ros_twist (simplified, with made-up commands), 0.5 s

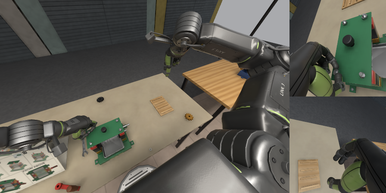R 414 -336 1155, 1 1 -100, 82 -57 0, 38, tips 15 21 124, 23 74 125, 6 73 125, -10 40 66, -21 39 59. L 386 108 956, -1 1 -100, -53 85 1, 2, tips 17 -34 106, 18 -59 108, 7 -44 65, -10 -42 57, -22 -42 52. Base. Head -28 47. Camera 94 -40 1423, 60 -32 -73, -47 -88 0

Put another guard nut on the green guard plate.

right_twist: {linear: {x: 0.000, y: 0.001, z: 0.000}, angular: {x: 0.00, y: 0.00, z: 0.00}}
right_gripper: {position: 0.038}
right_thumb: {thumb_x: 0.000, thumb_y: 0.000, thumb_z: 0.000}
right_index: {index_x: 0.000, index_y: 0.000, index_z: 0.000}
right_middle: {middle_x: 0.000, middle_y: 0.000, middle_z: 0.000}
right_ring: {ring_x: 0.000, ring_y: 0.000, ring_z: 0.000}
right_little: {little_x: 0.000, little_y: 0.000, little_z: 0.000}
left_twist: {linear: {x: 0.000, y: 0.000, z: 0.000}, angular: {x: 0.00, y: -0.01, z: -0.07}}
left_gripper: {position: 0.013}
left_thumb: {thumb_x: 0.000, thumb_y: 0.015, thumb_z: 0.002}
left_index: {index_x: -0.004, index_y: -0.025, index_z: 0.003}
left_middle: {middle_x: 0.000, middle_y: 0.001, middle_z: 0.007}
left_ring: {ring_x: 0.001, ring_y: -0.001, ring_z: 0.002}
left_little: {little_x: -0.001, little_y: 0.001, little_z: 0.003}
cmd_vel: {linear: {x: 0.000, y: 0.000}, angular: {z: 0.000}}
head: {pan: 0.00, tilt: 0.00}
